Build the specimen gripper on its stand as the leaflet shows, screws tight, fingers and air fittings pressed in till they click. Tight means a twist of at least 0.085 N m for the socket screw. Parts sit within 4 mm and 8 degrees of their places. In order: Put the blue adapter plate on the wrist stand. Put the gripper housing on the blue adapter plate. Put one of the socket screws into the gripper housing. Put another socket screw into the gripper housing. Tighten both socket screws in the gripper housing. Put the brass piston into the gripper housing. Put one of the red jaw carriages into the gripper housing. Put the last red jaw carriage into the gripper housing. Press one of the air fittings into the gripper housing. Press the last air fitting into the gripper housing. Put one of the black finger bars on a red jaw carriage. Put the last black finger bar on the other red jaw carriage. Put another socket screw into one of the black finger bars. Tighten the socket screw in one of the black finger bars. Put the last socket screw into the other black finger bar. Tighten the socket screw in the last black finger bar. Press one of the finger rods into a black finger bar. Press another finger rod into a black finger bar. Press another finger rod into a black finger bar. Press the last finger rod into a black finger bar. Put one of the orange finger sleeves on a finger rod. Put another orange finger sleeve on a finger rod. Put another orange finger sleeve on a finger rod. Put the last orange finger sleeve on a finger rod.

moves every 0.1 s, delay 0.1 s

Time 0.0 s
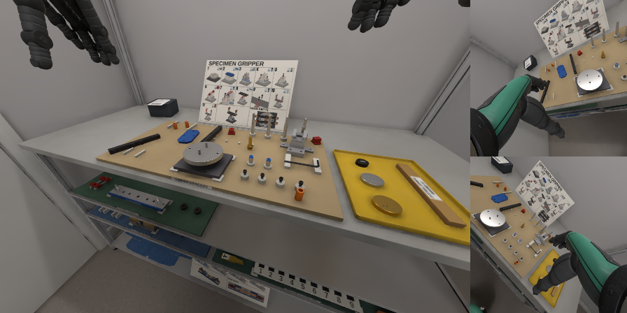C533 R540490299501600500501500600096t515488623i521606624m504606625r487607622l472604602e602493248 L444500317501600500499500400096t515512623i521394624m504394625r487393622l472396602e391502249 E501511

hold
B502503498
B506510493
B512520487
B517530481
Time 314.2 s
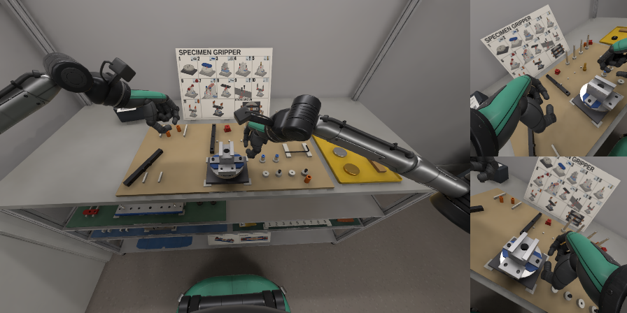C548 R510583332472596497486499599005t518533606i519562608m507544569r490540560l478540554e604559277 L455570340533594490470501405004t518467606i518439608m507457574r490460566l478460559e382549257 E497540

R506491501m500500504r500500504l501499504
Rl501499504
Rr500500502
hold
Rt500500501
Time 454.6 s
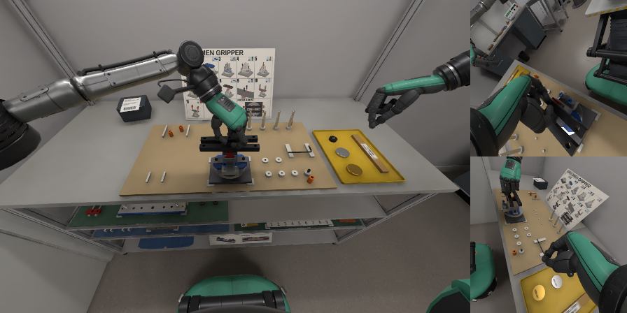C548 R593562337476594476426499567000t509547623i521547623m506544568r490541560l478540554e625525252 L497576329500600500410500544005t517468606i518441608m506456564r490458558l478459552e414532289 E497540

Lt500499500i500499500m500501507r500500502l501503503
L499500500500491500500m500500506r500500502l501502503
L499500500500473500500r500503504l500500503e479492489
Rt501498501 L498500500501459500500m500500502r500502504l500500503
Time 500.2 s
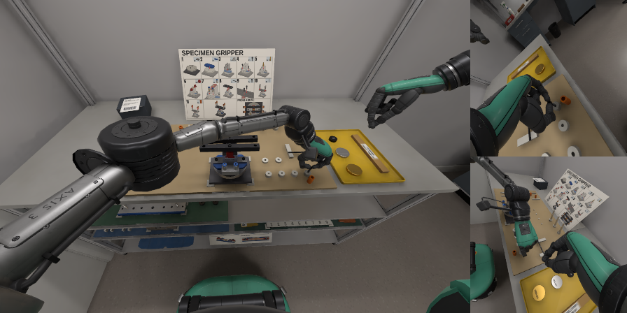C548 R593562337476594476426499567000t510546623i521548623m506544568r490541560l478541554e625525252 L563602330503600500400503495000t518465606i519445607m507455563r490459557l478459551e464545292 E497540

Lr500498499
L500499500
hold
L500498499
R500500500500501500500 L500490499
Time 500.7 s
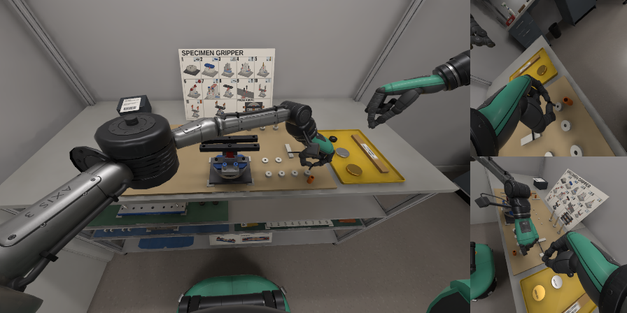C548 R593562337476594476426499567000t510546623i521548623m506544568r490541560l478541554e625525252 L563600331503600500400503495000t518465606i519445607m507455563r490457556l478458551e464544292 E497540

L500478500
R500499499 L499464500e495479503
L496456500e493475504
L483460502e481479505
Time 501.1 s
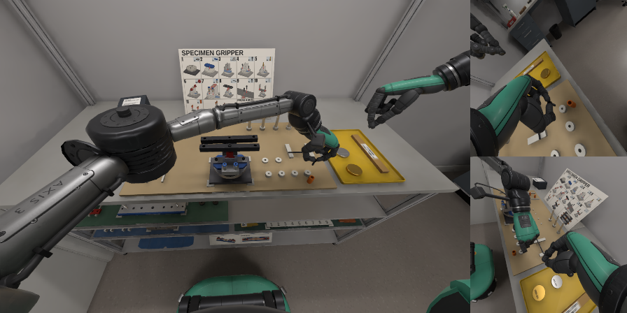C548 R593562337476594476426499568000t510546623i521548623m506544568r490541560l478541554e625526251 L563591330504600500400504495000t518465606i519445607m507455563r490457556l478458551e463539293 E497540

L468468504e467485506
L456478506e456490505
L450485506
L448488506500500501500
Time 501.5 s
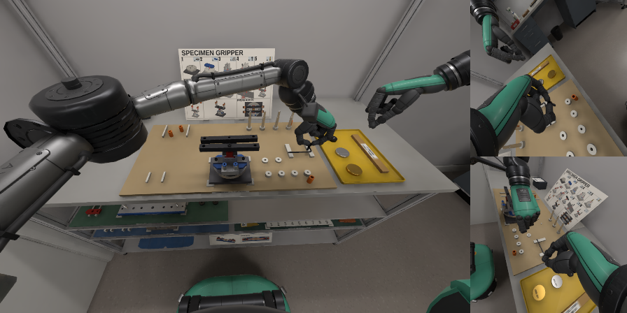C548 R593562336476594476426498568000t510546623i521548623m506544568r490541560l478541554e625526251 L551577332504600501400504495000t518465606i519445607m507455563r490457556l478458551e450532296 E497540

L449488506
L449488505e458496494
L449488505e460495492
L448488506e462497490
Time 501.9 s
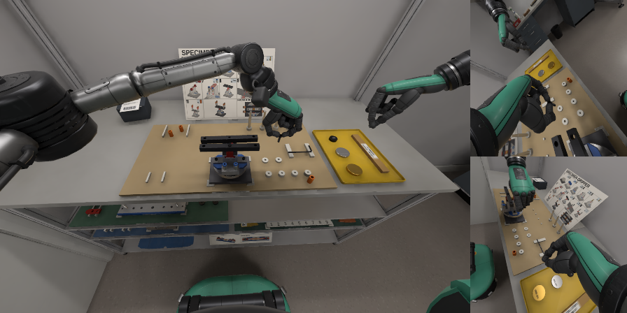C548 R593562336476594476426498568000t510546623i521548623m506544568r490541560l478541554e625526251 L529572334503600502400504495000t518465606i519445607m507455563r490457556l478458551e431530294 E497540

R500500500 L449489506500500501500e464499488
L450489506e467499487
L453490506e473499488
L465497504
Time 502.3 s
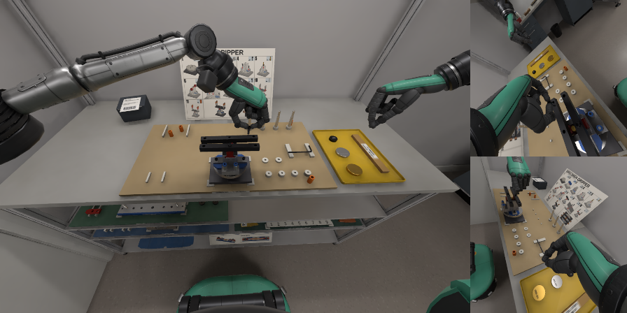C548 R593562336476594476426498568000t510546623i521548623m506544568r490541560l478541554e625525251 L507566337503600502400503495000t518465606i519445607m507455563r490457556l478458551e415529289 E497540

L478504502
L490505501
hold
L500500500500500501500
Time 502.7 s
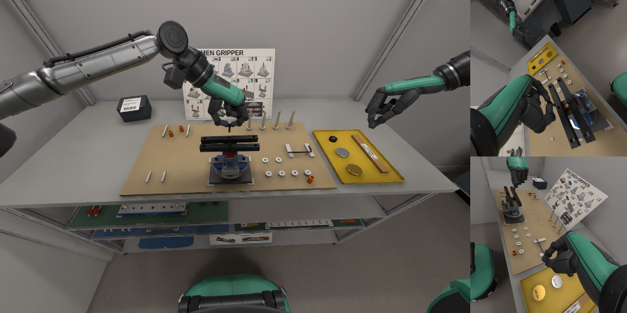C548 R593562337476594476426499568000t510546623i521548623m506544568r490541560l478541554e625526252 L497567338503600502400503495000t518465606i519445607m507455563r490457556l478458551e408531286 E497540

hold
L500500500
L500504501
L500509501
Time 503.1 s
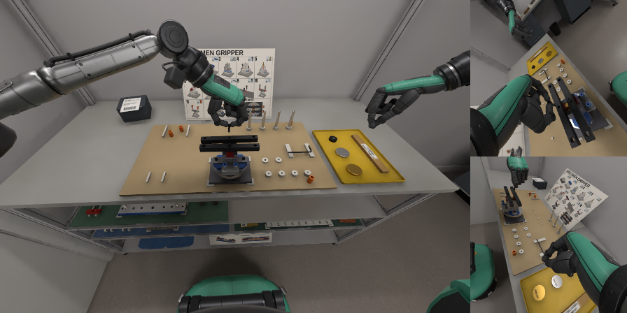C548 R593562337476594476426499568000t510546623i521548623m506544568r490541560l478541554e625526252 L496567338502600502400502495000t518465606i519445607m507455563r490457556l478458551e408530286 E497540

L500510501
L500508500
L500505500
hold
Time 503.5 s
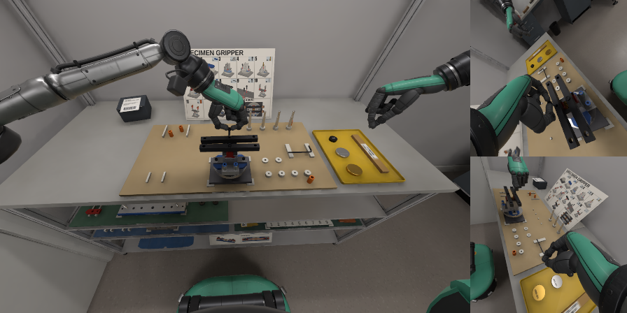C548 R593562337476594476426499568000t510546623i521548623m506544568r490541560l478541554e625526251 L496570338502600502400502495000t518465606i519445607m507455563r490457556l478458551e408532286 E497540

hold
hold
L500500500500500499500
L500502500
L499502499
